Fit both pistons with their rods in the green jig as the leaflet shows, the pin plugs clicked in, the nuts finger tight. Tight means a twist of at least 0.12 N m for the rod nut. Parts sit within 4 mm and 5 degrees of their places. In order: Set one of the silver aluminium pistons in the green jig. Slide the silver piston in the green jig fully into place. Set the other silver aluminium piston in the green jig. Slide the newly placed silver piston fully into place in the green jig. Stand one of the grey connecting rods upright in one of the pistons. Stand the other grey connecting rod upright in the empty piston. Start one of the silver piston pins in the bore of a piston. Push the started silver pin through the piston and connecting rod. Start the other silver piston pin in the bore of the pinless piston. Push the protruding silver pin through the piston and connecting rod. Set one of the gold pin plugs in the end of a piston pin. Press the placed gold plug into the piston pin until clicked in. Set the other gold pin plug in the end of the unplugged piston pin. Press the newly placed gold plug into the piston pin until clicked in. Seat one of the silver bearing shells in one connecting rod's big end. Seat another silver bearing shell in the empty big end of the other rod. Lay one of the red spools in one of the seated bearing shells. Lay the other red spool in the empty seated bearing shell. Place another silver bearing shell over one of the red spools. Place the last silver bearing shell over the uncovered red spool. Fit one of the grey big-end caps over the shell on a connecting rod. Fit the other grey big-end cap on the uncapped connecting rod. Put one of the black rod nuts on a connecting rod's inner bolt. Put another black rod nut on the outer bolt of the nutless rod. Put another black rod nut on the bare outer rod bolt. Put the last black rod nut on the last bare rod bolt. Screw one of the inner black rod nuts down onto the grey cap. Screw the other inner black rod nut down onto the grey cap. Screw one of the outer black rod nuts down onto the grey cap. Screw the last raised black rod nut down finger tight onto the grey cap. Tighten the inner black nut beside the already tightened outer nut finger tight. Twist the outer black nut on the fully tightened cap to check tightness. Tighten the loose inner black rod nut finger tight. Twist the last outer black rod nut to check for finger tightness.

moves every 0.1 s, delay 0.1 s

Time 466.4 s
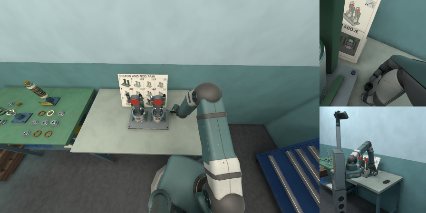C555 R529705379471595508526500597016t515525624i516569625m506543574e544574315 E526555

Rt500504500i499497500
Rt500504500i500496500
Rt500505500i500496500
Rt499500500i500496500
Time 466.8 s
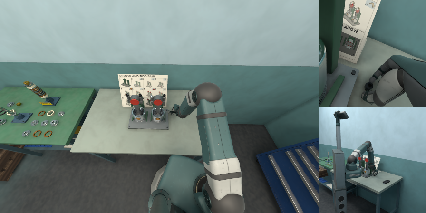C555 R529705379471595508526500597012t516527625i515565625m506543574e544574315 E526555

Ri500496500
Ri500496500
Rt500499500i501496500
Ri501496500
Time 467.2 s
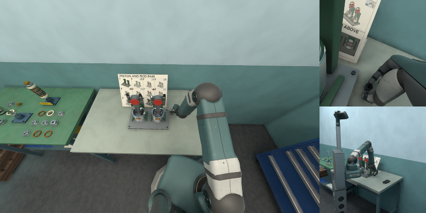C555 R529705380471595508526500597010t516527624i516560625m506543574e544574315 E526555

Ri500496500
Ri500496500
Ri500495500
Ri500495500
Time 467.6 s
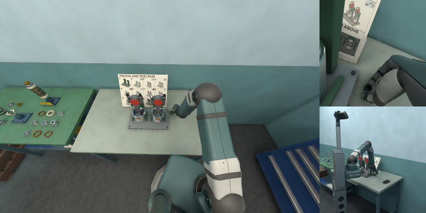C555 R529705380471595508526500597009t516526624i516556626m506543574e544574315 E526555

Rt500506499i501495498m500500499
Rt501513497i502491496m500500497
Rt501518495i503487494
Rm500500497
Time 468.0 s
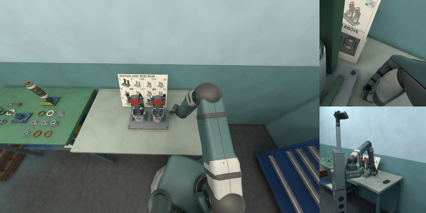C555 R529706379471595508526500597006t516528624i517555625m506543572e544574315 E526555

Ri502486494m500500497
Rm500500497
Rm500500497
hold
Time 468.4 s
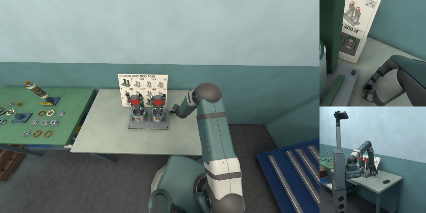C555 R529706379471595508526500597006t516528624i517555625m506543569e544574315 E526555

R501500500t501516496m500500497
R501493500
R501484499t501514497i502488496m500500497
R499471497t501509498i501492497m500500497
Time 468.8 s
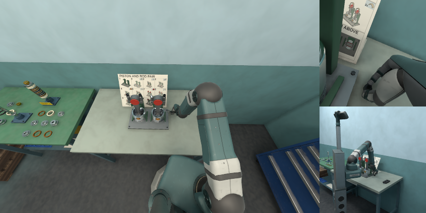C555 R529703379471595508526500597006t516529624i517555625m506544566e544572314 E526555

R497462492501499500500t501507499i500494498m500501498
R494455483501498500500i500493497
R490453475502497500500
R487452469503496500500t501509498i501491497
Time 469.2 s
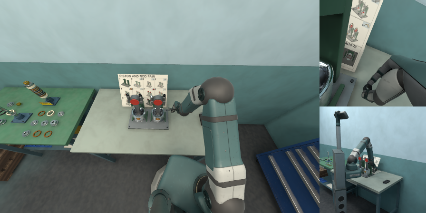C555 R527686373471595509524498597007t516528625i516556625m506544564e544557303 E526555

R485453467503496500500t501511497i502490497m500501499
R484453466503495501500t501513496i502489496
R483453466502495501500t501514496i502487495
R482452467502494500500t501515496i502485494
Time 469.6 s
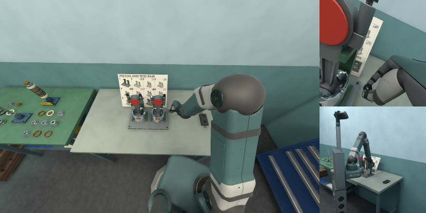C555 R521666360470595512518493598007t516529624i516556625m506545563e544541285 E526555

R481451469503494500500i503484494
R479451473503493501500
R475450478501493501500
R471449488500493500500
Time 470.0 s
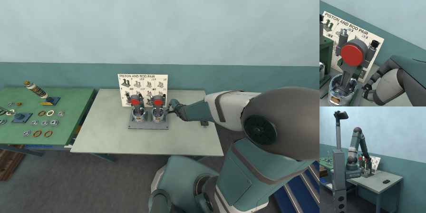C555 R514646349468594513509490599007t516529624i517555626m506545563e546531262 E526555

R467450499499492500500
R464453511498493500500
R462458521497494499500t502516496
R463467532495495499500
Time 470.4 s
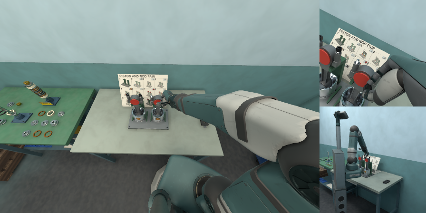C555 R500627352468594507499492600007t516529624i518555626m506545563e547529253 E526555

R465476538495497498500
R472491536495498499500
R479503529497499499500
R489512517t503514496i501486495
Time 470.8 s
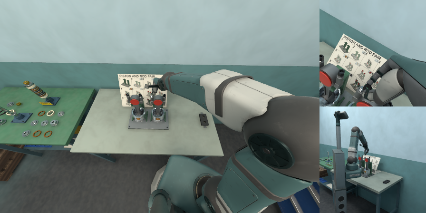C555 R489622366470595499496499600006t516529625i518555626m506545563e541533265 E526555

R496515506500500500500t502509497i500491496
R500511500t502507498i500493497
hold
Ri501494498
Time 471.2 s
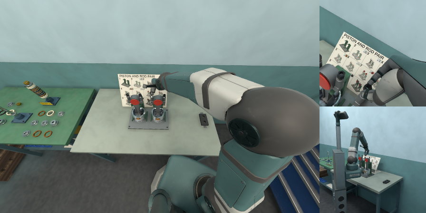C555 R488626367470595499495499600007t517528624i516556625m506545563e540534269 E526555

Rm500499501
R500501500
R501503499501501501500
R502506498502501502500
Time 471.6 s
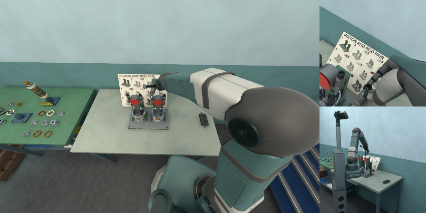C555 R488627367470595500496499600007t517529624i516556625m506544564e540534269 E526555

R502507499502501502500
R501507500
R500507500
R500506500
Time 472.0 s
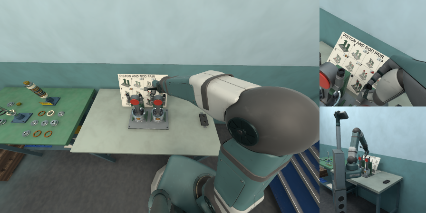C555 R488630367468595502497497600007t517528624i516556625m506544564e540534269 E526555

Rt499507499i501493498
R500502500t499508498i501492497
Rt499509498i502490497
Rt500511497i502489496m500501499
Rt500513497i502488496
Rt499510497i501490496
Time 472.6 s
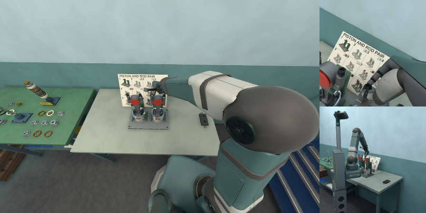C555 R488630367468595502497497600007t517529624i516556625m506545563e539535270 E526555

Rt500503499i501497499m500499500
Rt500499500i500501500m500499501
Rt500497500i500503500
Rt500495500i499505500
hold
Rt499499500i499507500m500500502
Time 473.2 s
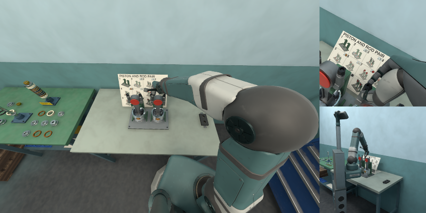C555 R488631367468595502497497600012t517525624i516559625m506544564e539535270 E526555

Rt499504500m500501504
Rm500499504
R500496500t499503500m500500503
R500492500m500498505
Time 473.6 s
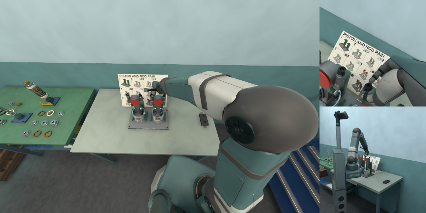C555 R488631367468595502497497600013t516527624i515565625m507544568e539535270 E526555

R500490500t499501500
R501490500
Rm500500502
hold
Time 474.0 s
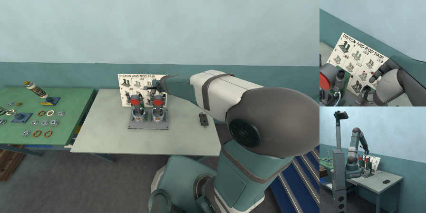C555 R488627367468595502497497600012t515528624i515566625m507542572e540534268 E526555

R500500500m500501502
hold
R500498499
R501492499500499499500
R504486499501496496500
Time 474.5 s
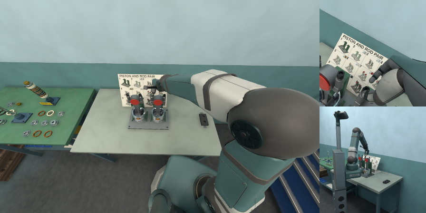C555 R488626367468595502497497600012t515528624i515566625m507543574e540534268 E526555

R511484498502488488500
R519488497502479479500
R525490495502470472500
R529490494501465469500
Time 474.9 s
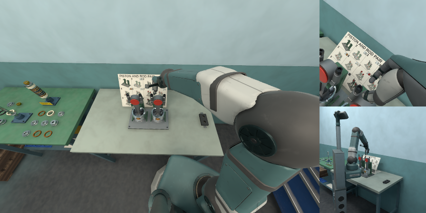C555 R493621366483599500481497598012t515528624i515566625m507543574e542533266 E526555

R532489493500461469500
R533490493499460470500
R534491492499458471500
R535491492498457473500
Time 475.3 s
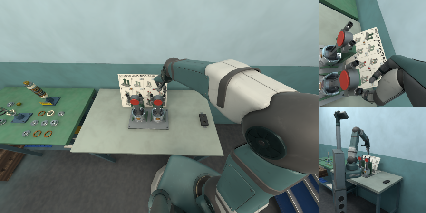C555 R508617363530595506431518570012t515528624i515566625m507543574e544532264 E526555

R536490491497456474500
R537490491495456476500
R539490491494455478500
R540490491493455480500
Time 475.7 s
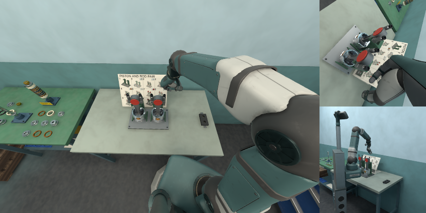C555 R523612360552581528414548519012t515528624i515566625m507543574e546531261 E526555

R538491492493459483500
R534492493493465487500
R526494496494474491500
R518496498496482495500
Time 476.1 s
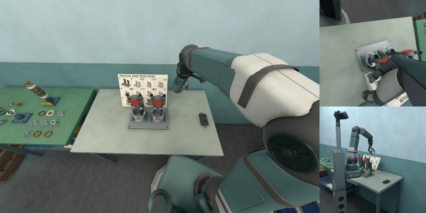C555 R537608358547573549430565470012t515528624i515566625m507543574e549530259 E526555

R510499499498491497500
hold
hold
R501500500
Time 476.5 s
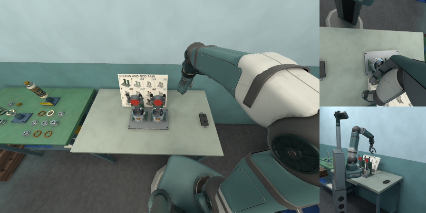C555 R540608357544573553437566460012t515528624i515566625m507543574e549530259 E526555

hold
hold
hold
R501500500
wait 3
Rt500499500i500502500m500500501
Rt499491502i500512502m499501512
Rt499477502i502525502m498513534
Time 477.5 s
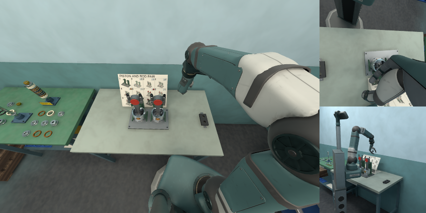C555 R541608357544573553437566460013t515527624i515567625m507543575e549530259 E526555

Rt500466500i506533500m498539547
Rt501469497i507527497m498557538
Ri507516496m502550517
Ri504507498m502529502
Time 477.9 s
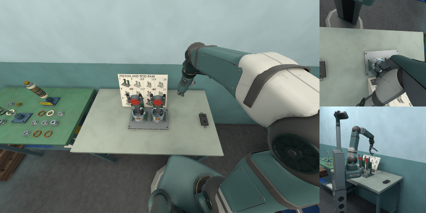C555 R541608357544573553437566460086t515493625i521601625m504587626e549530259 E526555

Rt500497499m502511499
hold
hold
Rm500501500
hold
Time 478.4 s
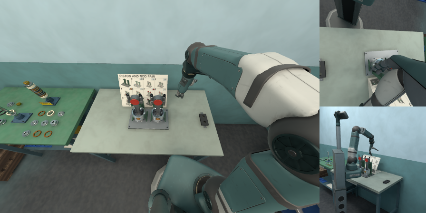C555 R541608357544573553437566460096t515488623i524606624m506606625e549530259 E526555

B499500501
B495500501
B490500500
B489500500
B494500504
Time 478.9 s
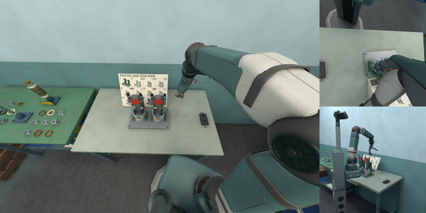C555 R541608357544573553437566460096t515488623i524606624m506606625e549530258 E526555

B499500515
B501500531
R499500500 B501500548
B500500561
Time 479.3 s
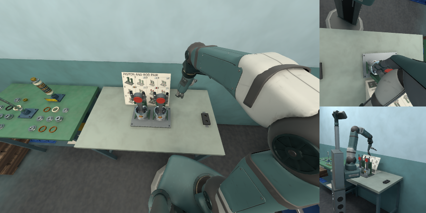C555 R540608357544573552437566460096t515488623i524606624m506606625e548530258 E526555

B500500570
R500500501 B500500574
R499500500 B500500574
B500500569
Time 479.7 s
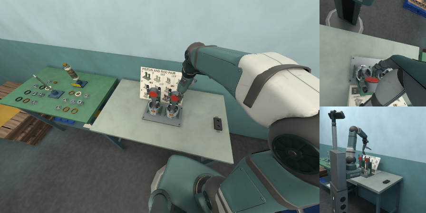C555 R540608357544573553437566460096t515488623i524606624m506606625e548530259 E526555

R500500499 B500500561
R501500500 B500500548
B500500533
R501500500 B500500516
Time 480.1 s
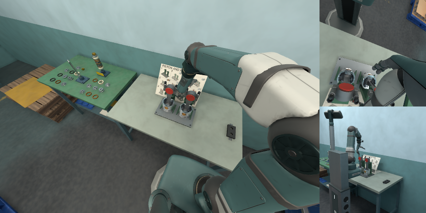C555 R540608357544573553437566460096t515488623i524606624m506606625e549530259 E526555

hold
R502500500
hold
hold
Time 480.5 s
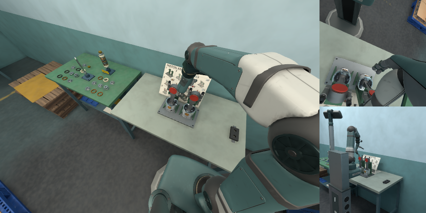C555 R541608357544573553437566460096t515488623i524606624m506606625e549530259 E526555

hold
hold
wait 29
R503501506499497499500
R507502513498492498500
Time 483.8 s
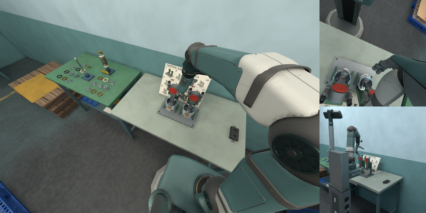C555 R541608358543573553437567459096t515488623i524606624m506606625e549530260 E526555

R513504524497486496500
R518506533495480496500
R524508543493474495500
R527509550492470496500
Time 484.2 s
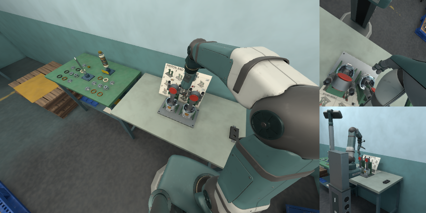C555 R547610371533575558455566440096t515488623i524606624m506606625e549535273 E526555

R526509548493471497500
R523508541495475498500
R516506528497482499500
R510504519498488500500
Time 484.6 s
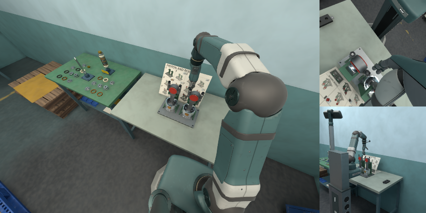C555 R555614388514579559481561423096t515488623i524606624m506606625e552545291 E526555

R505502509
R502501503500498500500
hold
hold
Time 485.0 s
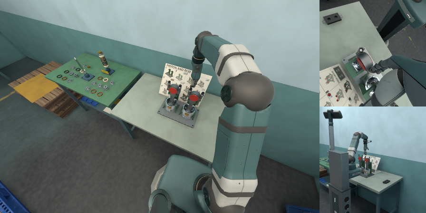C555 R557614390511580559486560421096t515488623i524606624m506606625e552547294 E526555

hold
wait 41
R500504501
R499508501
R499510501
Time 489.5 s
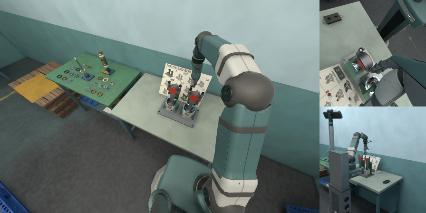C555 R557615390511580559485560421096t515488623i524606624m506606625e552547294 E526555

R499509500
R500509499
R501509499500504500500
R507507497500524500500
